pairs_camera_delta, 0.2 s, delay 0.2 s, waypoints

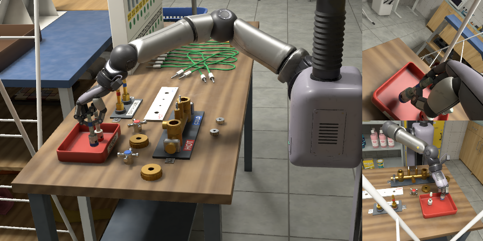R -237 15 1380, 4 97 25, -99 1 11, 1, tips 15 30 91, 15 49 93, 5 37 53, -8 36 47. Base. Camera 1495, -6 -89 -44

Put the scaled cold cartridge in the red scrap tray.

position x=+1 y=+21 z=+11 rotation rx=+0.0 ry=-0.4 rz=-0.2 grip=-1 thumb thumb_x=+3 thumb_y=+22 thumb_z=-17 index index_x=+6 index_y=-23 index_z=-19 middle middle_x=+0 middle_y=+0 middle_z=+0 ring ring_x=+0 ring_y=+0 ring_z=+0 | base forward=+0 left=+0 turn_left=+0.0
